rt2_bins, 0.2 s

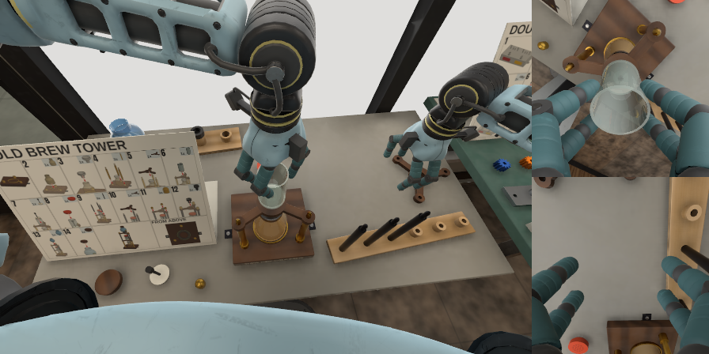R 464 -279 153, 0 0 -100, -98 -20 0, 75, tips 19 -46 131, 19 45 131, -19 46 131, -19 -46 131. L 335 18 277, -1 0 -100, 77 -64 -1, 35, tips 19 25 130, 19 -26 131, -19 -26 131, -19 27 131. Base. Camera 122 6 619, 52 6 -85, 11 -99 0

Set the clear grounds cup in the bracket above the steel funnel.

0 128 128 128 128 128 128 85 128 128 128 128 128 128 128 128 128 128 128 128 128 128 119 128 128 128 210 128 128 128 128 128 128 128 128 128 128 128 128 128 128 128
